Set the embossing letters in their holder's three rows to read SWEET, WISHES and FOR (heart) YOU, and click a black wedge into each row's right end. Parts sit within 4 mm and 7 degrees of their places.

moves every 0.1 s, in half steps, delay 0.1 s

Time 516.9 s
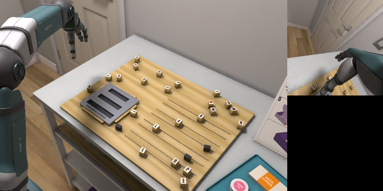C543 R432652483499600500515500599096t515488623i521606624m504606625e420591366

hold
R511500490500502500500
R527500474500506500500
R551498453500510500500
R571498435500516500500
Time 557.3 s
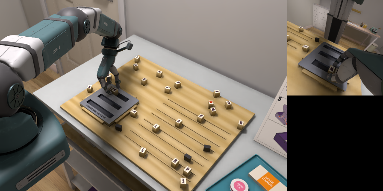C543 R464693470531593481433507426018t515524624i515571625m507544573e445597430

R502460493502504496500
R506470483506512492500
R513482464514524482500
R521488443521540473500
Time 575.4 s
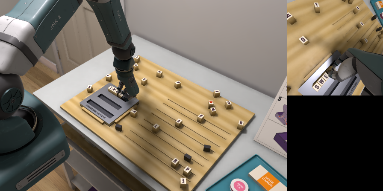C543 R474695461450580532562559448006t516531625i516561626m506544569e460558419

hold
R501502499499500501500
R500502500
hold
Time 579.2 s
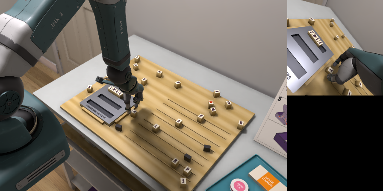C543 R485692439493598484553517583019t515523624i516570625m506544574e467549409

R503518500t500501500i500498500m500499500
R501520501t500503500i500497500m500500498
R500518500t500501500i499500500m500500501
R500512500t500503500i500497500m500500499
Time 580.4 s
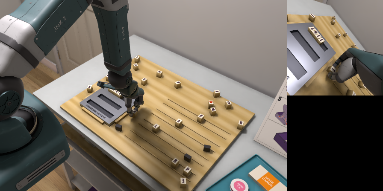C543 R485697439493598484553517583009t515529624i515564625m506543574e469553411

Ri501495500
Rt501500500i500498499
Rt500501500i500498499m500500498
R499492499m500500497
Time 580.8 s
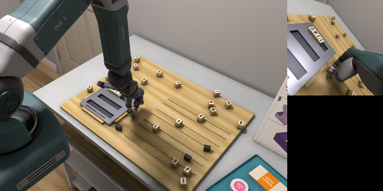C543 R485697439493598484553517583008t515529624i516561626m506544575e469553411

R500478500t500504499i500497499
R501470499500502500500m500500498
R504474496
R507482493500502500500
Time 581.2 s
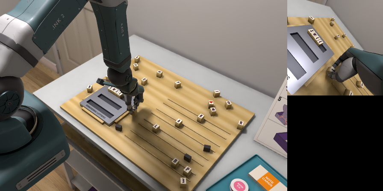C543 R485692439493598484553517583007t515530624i515561625m506544572e468548409

R509490492500502500500
R507496493500502500500
R506498497500502500500
hold
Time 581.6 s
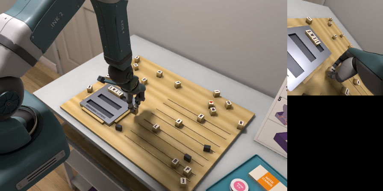C543 R487690438493598484554517582007t515530624i515561625m506544571e468547407

R503500497
R504502496500502500500
R507508493
R509514495500502500500
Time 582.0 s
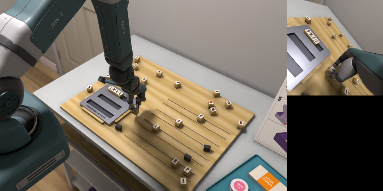C543 R487691437493598484555517581007t515530624i515561625m506544571e469547407

R504522496500502500500
R503526497
R501522499
R500516500499496499500
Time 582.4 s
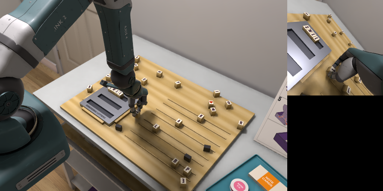C543 R489695436492598484556517581007t515530624i515561625m506544571e471552408

R499508501497486494500
R496504501493474490500
R494504500492464485500
R494504500491458481500
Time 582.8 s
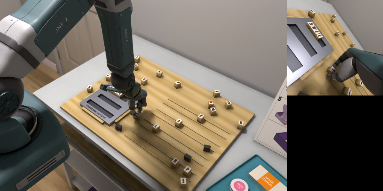C543 R488697436500598480546517587007t515530624i516560625m506544571e470553410

R493502501491456478500
R493504501493456477500
R493504498495456474500
R493504498497456473500
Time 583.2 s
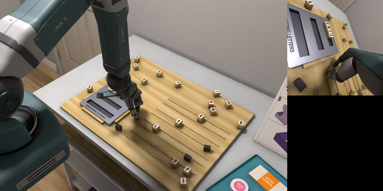C543 R488697437523595479518517597007t515530624i516560625m506544571e469554411

R492504497498458472500
R492506497498462472500
R494506497500468473500
R494504497501474477500
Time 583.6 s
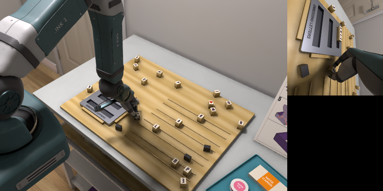C543 R487698436547587488492517598007t515530624i516560625m506544571e468557414

R496504498502482485500
R499504499502490490500
hold
hold
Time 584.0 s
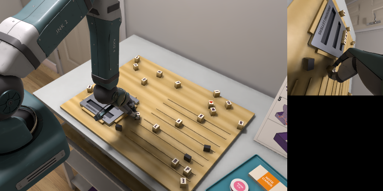C543 R487698436557582496482518597007t515530624i516560625m506544571e467559415

hold
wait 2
Rt500502500i500499500
Rt501500500i500499500
Rt500498500i500502500
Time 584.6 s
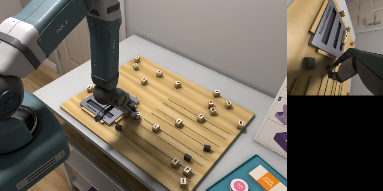C543 R487698436557582496482518597008t515529624i515561625m506544571e467560415

Rt500496500i500504500
Rt500493500i500509500m500500501
Rt500495500m500500502
Rt500498500
Rm500500502
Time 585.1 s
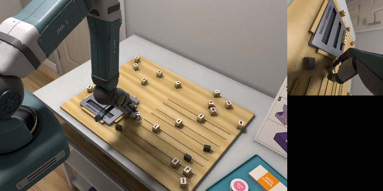C543 R487698436557582495483518597018t515523624i516568625m506544573e468560415

R500488500
R500468500501502501500
R500460500505510506500
R501468499511524515500
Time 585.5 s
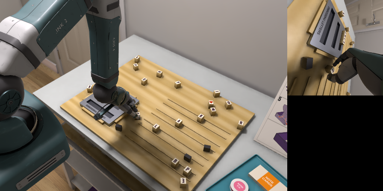C543 R487694436557582495484517597018t515524624i516570625m506544574e466554413

R504480499515532519500
R504492499516534521500
R504498499519540526500
R506498497527554535500
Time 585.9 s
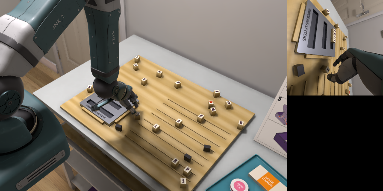C543 R487690436542590493506505600018t515524624i516570625m506544574e468552411

R507498496534566540500
R507500496536568543500
R506502495536568543500
R506502492536568543500
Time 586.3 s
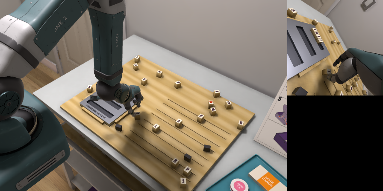C543 R487691436512599504552490585018t515524624i516570625m506544574e471553409

R506502492536566543500
R506504492539566543500
R505504490541566541500
R502506490542566543500
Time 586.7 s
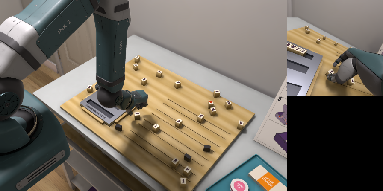C543 R487691435489594532589495546018t515524624i516570625m506544574e475557408

R502506490537556537500
R502504493524538527500
R502502496514522515500
R500502497505508506500
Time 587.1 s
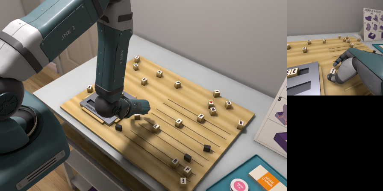C543 R487691435484580557599511513018t515524624i516570625m506544574e477561409

hold
hold
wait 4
R504506502
R510512502
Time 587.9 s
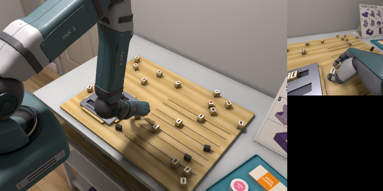C543 R488692435484579559599512511018t515524624i516570625m506544574e477562409

R507518502
R503522500500500500500
R501518499
R501510499
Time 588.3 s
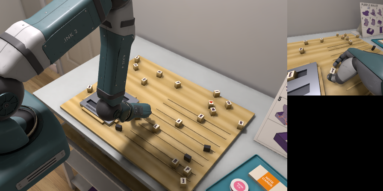C543 R489696435484580559599512511018t515524624i516570625m506544574e478566409

R500504500
R500502500
hold
hold
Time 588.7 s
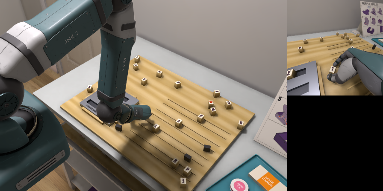C543 R489697435484580559599512511018t515524624i516570625m506544574e478567410

Rt500505500i499496500
hold
Rt500505500i500495500
Rt500504500i500495500
Rt500504500i500495500
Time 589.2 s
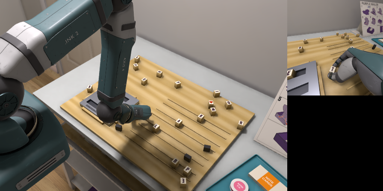C543 R489697435484580559599512511011t515529624i515565625m506544574e478567410

Rt500501500i500497500
Rt500502499m500500499
Rm500500498
R500500500497498500500t500505499i500496499m500500497
R501500501492494500500
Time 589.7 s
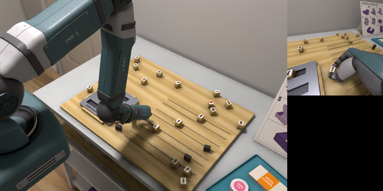C543 R489697435484580558599512511010t515529624i515564626m506544573e478566410

R501502504485488498500
R501500504478478496500
R501500504471472494500
R501500507469466493500
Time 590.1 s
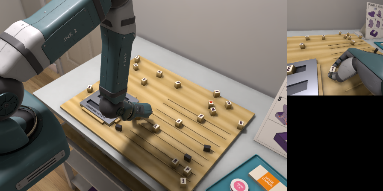C543 R489697435480587545597512521009t515530624i515563626m507544571e477561408

R501500507471464492500
R501500507474462489500
R498502507476462489500
R498502507476460489500
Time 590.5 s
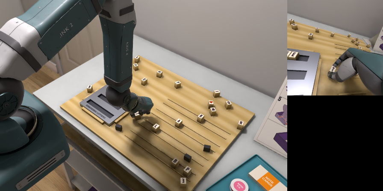C543 R489697436478596520589511544009t515530624i515563626m507544571e475556408

R498502507478460488500
R497502506484464488500
R497502503488470490500
R497502503490478492500
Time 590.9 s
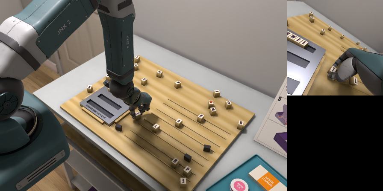C543 R489697436484599500575512565009t515530625i515563626m507544571e473554408

R497502503495486494500
R499502501497494497500
R500500500
R500488500500500500500
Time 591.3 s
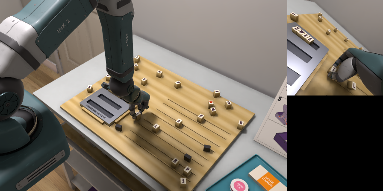C543 R489697436488599495569512572009t515530624i515563626m507544571e473554408

R499472501
R497454503
R497444506
R492454515498500504500
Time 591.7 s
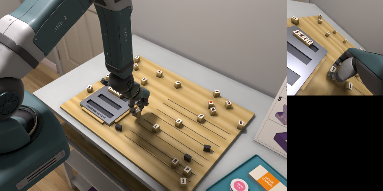C543 R488690436488599495568512572009t515530624i515564626m507544571e470546405

R486468529498500507500
R475482553498498510500
R463490575495498513500
R460498583495498513500
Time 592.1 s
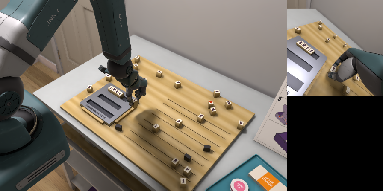C543 R484684445482598493567517572009t515530624i515564626m507544571e463542407

R461502579495498513500
R472510553497500508500
R483518526
R492524510
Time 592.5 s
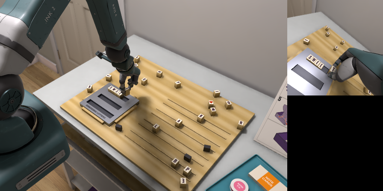C543 R477685458475596490565524572009t515530624i515564626m507544571e459546413

R496528504500500500500
R499526501
R500520500
R500510500
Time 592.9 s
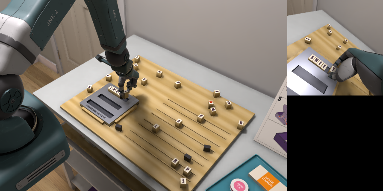C543 R477691459475596490565525572009t515530624i515564626m507544571e460551415

hold
R500500500
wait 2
R496502504501496499500
R492504510500492497500
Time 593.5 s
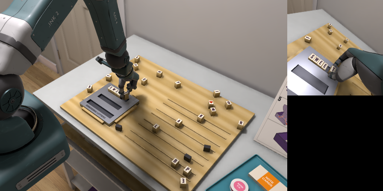C543 R476691459475596490565524572009t515530624i515564626m507544571e460551415

R495508510
R500510508501498499500
R499512501512500495500
R495512494520500490500
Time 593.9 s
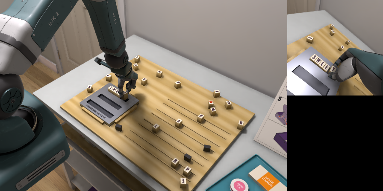C543 R476693461477597491563522575009t515529625i515563626m507544571e459553417

R492512494519500491500
R492508500514500495500
R493506501
R497502500503500500500
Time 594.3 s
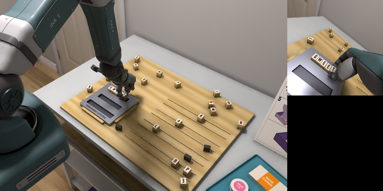C543 R474695461482598503564509577009t515530625i515563626m507544571e459556418

hold
hold
hold
R500500500500500500500t501503499m500500499
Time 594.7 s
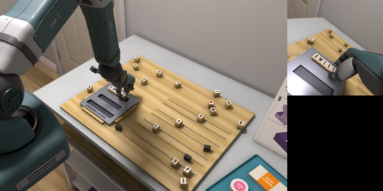C543 R474695461482598503564509577009t515530624i515563626m507544571e459556418

Rt500501500i500498500
Rt500499500i500501500m500500501
Rt500497500i500503500m500500501
Rt500496500i500505500
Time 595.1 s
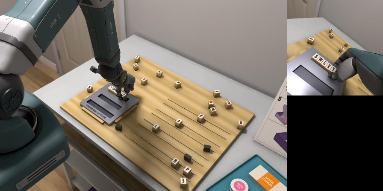C543 R474696461482598503564509577010t515529625i515564626m507544571e459556418

Rt500494500i500507500m500500501
Rt501496500i500504500m500500502
hold
hold
